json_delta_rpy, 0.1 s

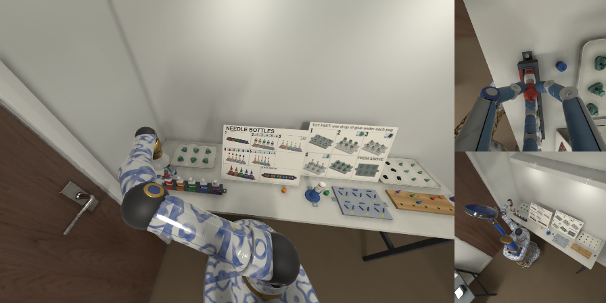R 501 347 877, -1 0 -100, 57 -82 -1, 17, tips 0 -16 146, 15 8 146, -14 9 146. Base. Camera 18 136 1507, 67 -14 -73, -20 -98 0

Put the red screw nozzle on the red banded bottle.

{"arm": {"position": {"x": 0.5, "y": -0.2, "z": -0.1}, "rotation": {"roll": -0.1, "pitch": 0.2, "yaw": -12.4}, "grip": 0.01}}
